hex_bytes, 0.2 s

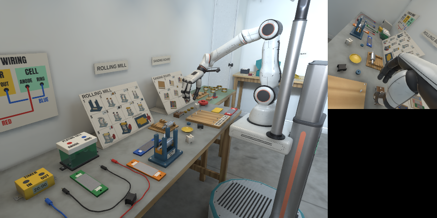R 188 377 1297, -9 99 -4, -82 -10 -56, 39, tips 21 36 177, 34 96 178, 9 97 178, -14 57 94, -31 55 85. Base. Camera 527, 0 33 94, 100 0 0

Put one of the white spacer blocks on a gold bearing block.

6A061E84281B82C6A3B75800800800800800800800800800800800800800800800800800800
